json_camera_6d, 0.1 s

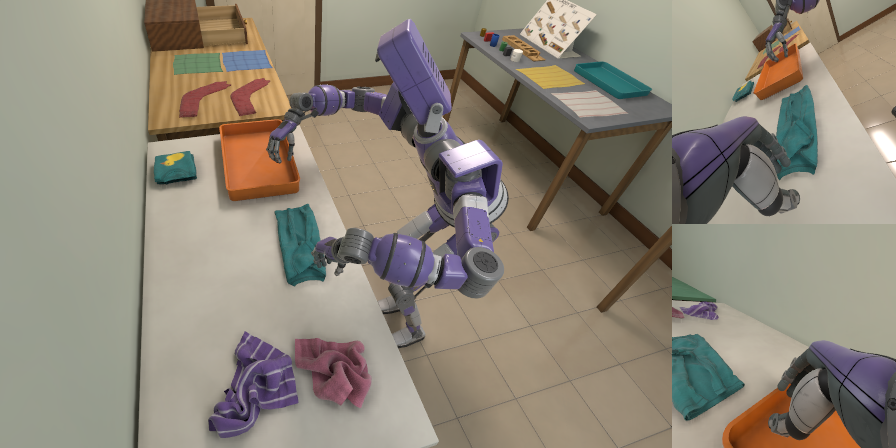R -194 -244 1491, 2 93 37, -74 26 -62, 31, tips 15 24 124, 21 70 126, 4 70 126, -13 70 122. L -11 120 1135, -5 70 71, 59 60 -55, 31, tips 15 -24 124, 21 -70 125, 4 -70 125, -13 -70 122. Base. Camera 1034, 5 -70 -71
{"right": {"position": [-0.194, -0.244, 1.491], "rotation": [0.676, 0.260, -0.690, -0.737, 0.260, -0.624], "gripper": 0.031, "thumb": [0.015, 0.024, 0.124], "index": [0.021, 0.070, 0.126], "middle": [0.004, 0.070, 0.126], "ring": [-0.013, 0.070, 0.122]}, "left": {"position": [-0.011, 0.120, 1.135], "rotation": [0.806, -0.393, 0.442, 0.590, 0.595, -0.546], "gripper": 0.031, "thumb": [0.015, -0.024, 0.124], "index": [0.021, -0.070, 0.125], "middle": [0.004, -0.070, 0.125], "ring": [-0.013, -0.070, 0.122]}, "base": [0.000, 0.000, 0.000]}

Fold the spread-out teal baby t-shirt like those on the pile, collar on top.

{"right": {"position": [-0.203, -0.194, 1.468], "rotation": [0.744, 0.177, -0.645, -0.664, 0.305, -0.683], "gripper": 0.031, "thumb": [0.015, 0.024, 0.124], "index": [0.021, 0.070, 0.126], "middle": [0.004, 0.070, 0.126], "ring": [-0.013, 0.070, 0.122]}, "left": {"position": [-0.011, 0.120, 1.135], "rotation": [0.806, -0.394, 0.442, 0.590, 0.596, -0.545], "gripper": 0.031, "thumb": [0.015, -0.024, 0.124], "index": [0.021, -0.069, 0.125], "middle": [0.004, -0.069, 0.125], "ring": [-0.013, -0.070, 0.122]}, "base": [0.000, 0.000, 0.000]}
